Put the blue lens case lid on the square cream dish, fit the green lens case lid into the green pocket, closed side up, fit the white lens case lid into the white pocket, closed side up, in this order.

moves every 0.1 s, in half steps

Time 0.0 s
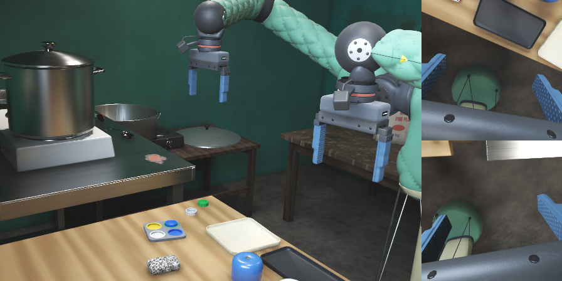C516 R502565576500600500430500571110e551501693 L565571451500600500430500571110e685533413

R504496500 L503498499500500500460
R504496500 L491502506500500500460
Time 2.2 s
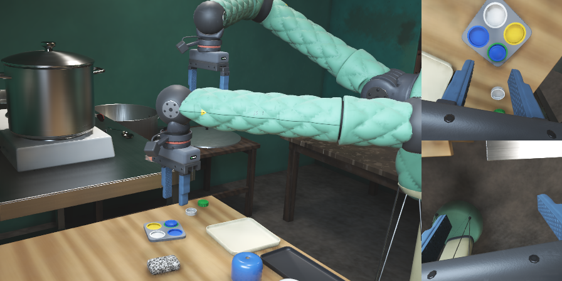C516 R502565576500600500430500571110e552500693 L484610497501600500430500571045e612553478

L490532508
L499520502
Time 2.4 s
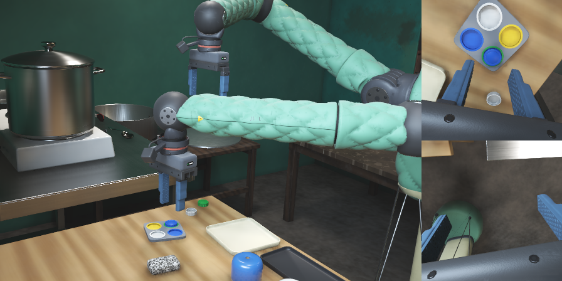C516 R502565576500600500430500571110e552500693 L483613498500600500430500571045e610555480

hold
hold
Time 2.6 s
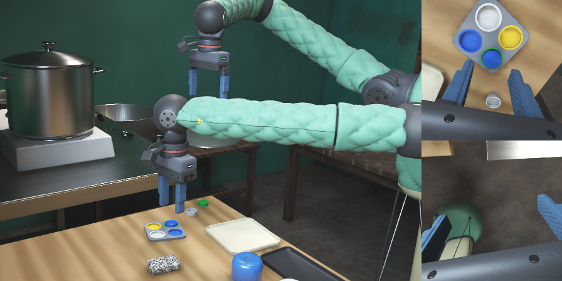C516 R502565576500600500430500571110e552500693 L483614498500600500430500571045e610556481

L504498500
L504514500
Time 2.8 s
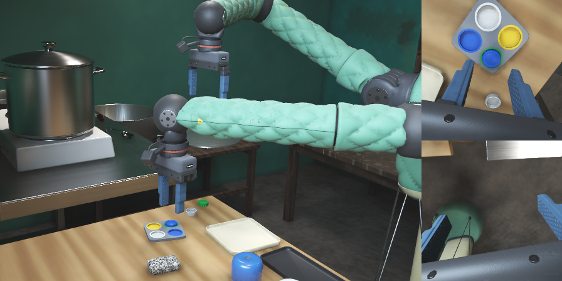C516 R502565576500600500430500571110e552500693 L483614498500600500430500571045e610556481

L504528498502500501500
L504534498
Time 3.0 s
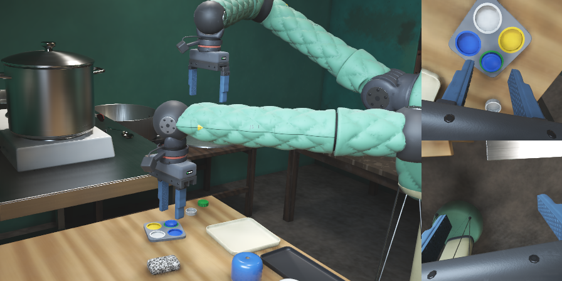C516 R502565576500600500430500571110e552500693 L483618497500600500430500571045e610558481

L504530500
L505524503
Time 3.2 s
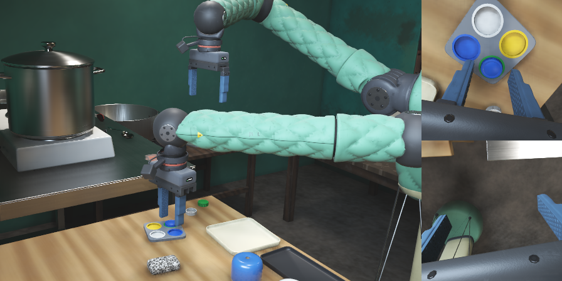C516 R502565576500600500430500571110e552500693 L483622498500600500430499571045e610561480

L504512500
L504504500
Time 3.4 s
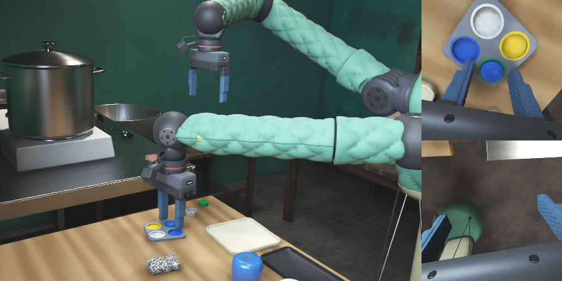C516 R502565576500600500430500571110e552500693 L483623497500600500430499571045e610562480

hold
L504496500500500500479
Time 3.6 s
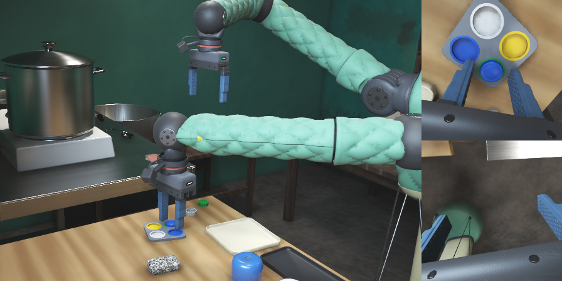C516 R502565576500600500430500571110e552500693 L483623498500600500430499571045e610562480

hold
hold
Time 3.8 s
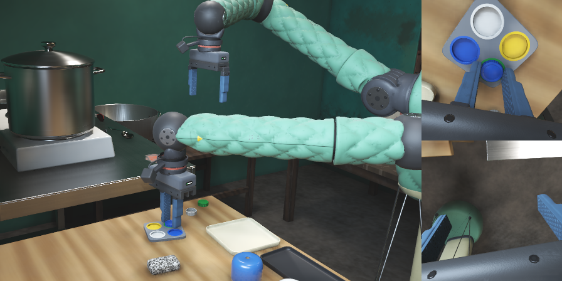C516 R502565576500600500430500571110e552500693 L483623498500600500430500571028e610562481

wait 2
L504496500500500500495
hold
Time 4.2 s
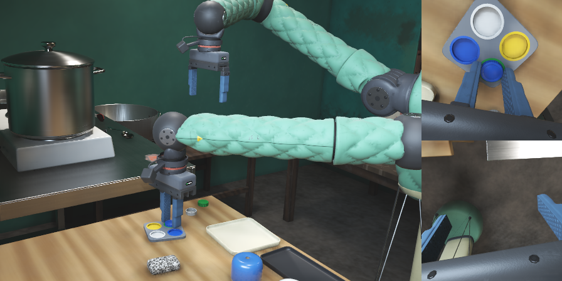C516 R502565576500600500430500571110e552500693 L483623498500600500430500571027e610562481

hold
L504486500
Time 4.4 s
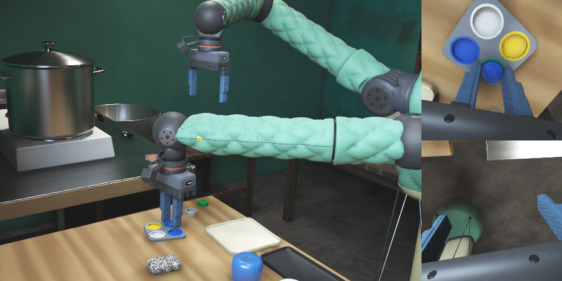C516 R502565576500600500430500571110e552500693 L483623498500600500430500571027e610562481

L507472500
L518456497e495482508
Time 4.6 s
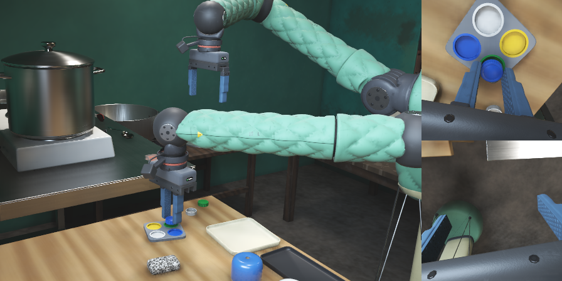C516 R502565576500600500430500571110e552500693 L484620498500600500430500571027e610561480

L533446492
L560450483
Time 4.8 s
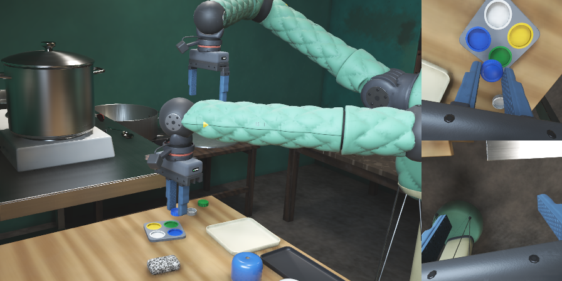C516 R502565576500600500430500571110e552500693 L488614496500600500430500571027e613556475

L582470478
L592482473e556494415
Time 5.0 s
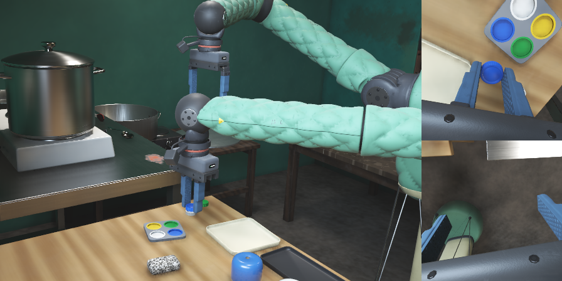C516 R502565576500600500430500571110e552500693 L497612494499600500430499571027e619554464

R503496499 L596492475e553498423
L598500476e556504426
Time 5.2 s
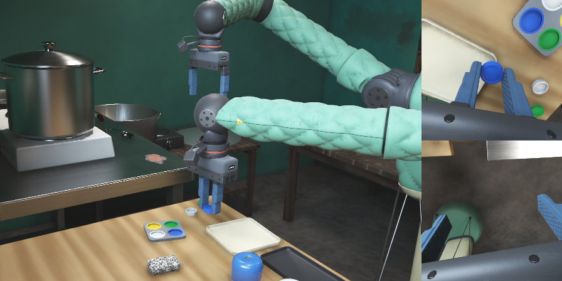C516 R502565576500600500430500571110e552500693 L507611491499600500430499571027e627552453

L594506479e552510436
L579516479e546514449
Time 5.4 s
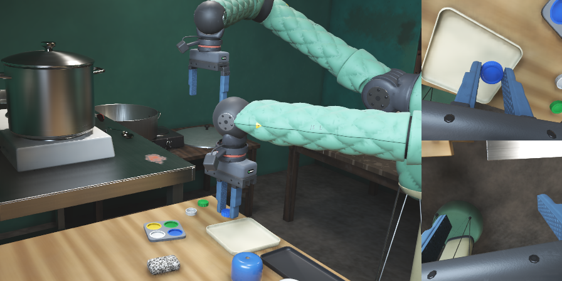C516 R502565576500600500430500571110e552500693 L517613489499600500430499571027e634552444

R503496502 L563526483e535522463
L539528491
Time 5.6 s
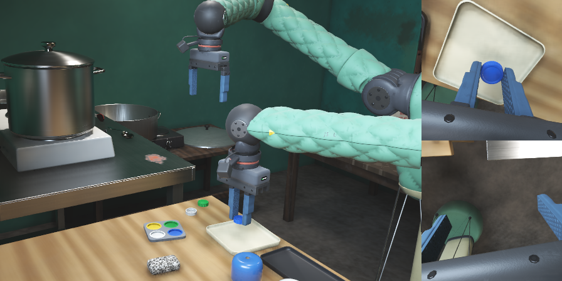C516 R502565576500600500430500571110e552501693 L523616487499600500430499571027e640553439

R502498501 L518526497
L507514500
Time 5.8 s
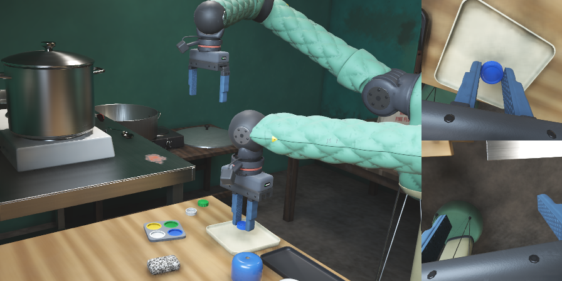C516 R502565576500600500430500571110e551501693 L524619487500600500430500571027e641555438

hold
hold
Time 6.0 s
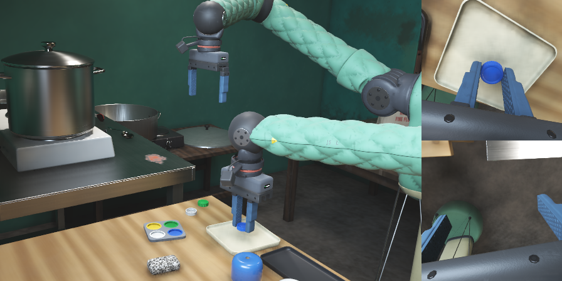C516 R502565576500600500430500571110e551501693 L524619486500600500430500571027e641555437

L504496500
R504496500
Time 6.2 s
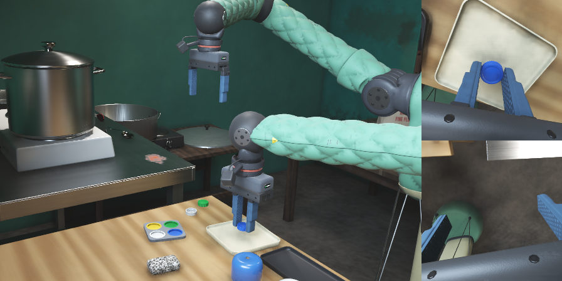C516 R502565576500600500430500571110e552501693 L524619487500600500430500571027e641555437

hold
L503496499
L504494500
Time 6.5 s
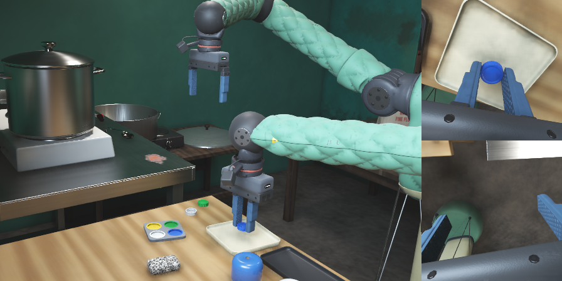C516 R502565576500600500430500571110e551501693 L524619486500600500430500571027e641555437

hold
hold
